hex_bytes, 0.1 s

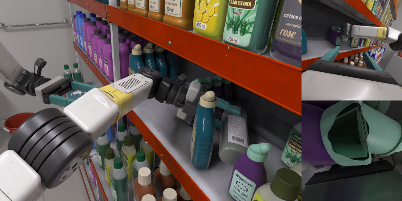R 233 353 543, 91 30 -27, 28 -95 -13, 52. L -198 330 626, 94 4 -33, -33 0 -94, 90. Camera 431, 1 48 88, 100 -2 0

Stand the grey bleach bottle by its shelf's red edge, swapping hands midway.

81082C7D57928528789D88008008008008008002E9
